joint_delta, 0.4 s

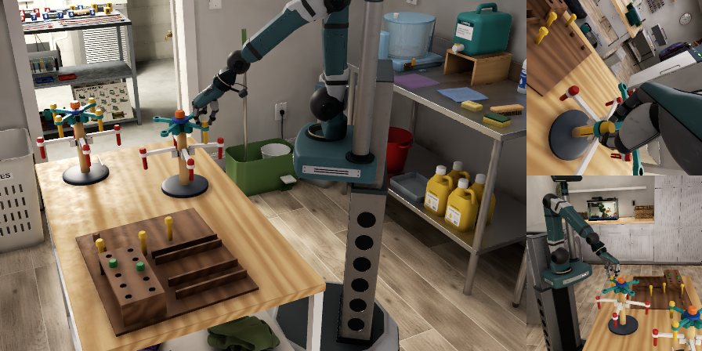R joints -11 -7 137 11 -24, 460 79 268, 12 -22 -97, 87 50 -1, 10, tips 16 29 124, 15 63 125, 7 45 63. Torso joints 668. Base. Camera -40 1785 978, 15 -88 -46, -98 -17 0

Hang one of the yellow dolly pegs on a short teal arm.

R500500500501500502t500498500i500502500m500500501 B500500500
